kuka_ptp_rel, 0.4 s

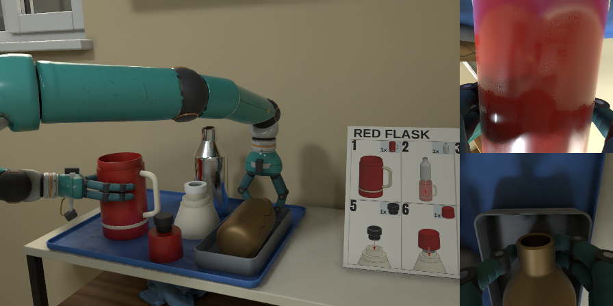R joints 84 56 -92 34 112 -74 81, 588 -471 54, 0 2 -100, 4 -100 -2, 38, tips 0 -28 145, 12 27 146, -12 27 147. L joints 60 24 -78 108 -29 -51 -6, 452 -162 126, 72 -68 -14, 69 73 1, 104, tips 0 61 146, 12 -61 147, -12 -60 147. Torso joints 475. Base. Camera -357 -782 431, 90 38 -23, 38 -92 -3

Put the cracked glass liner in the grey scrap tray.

R: PTP_REL {A1 1.18, A2 1.33, A3 0.13, A4 1.80, A5 -0.44, A6 -0.96, A7 0.88}
R: GRIP(68.2)
R: SET_thumb({thumb_x 0.0, thumb_y -16.7, thumb_z 0.3})
R: SET_index({index_x 0.0, index_y 15.5, index_z 0.3})
R: SET_middle({middle_x 0.0, middle_y 15.5, middle_z 0.3})
L: GRIP(88.8)
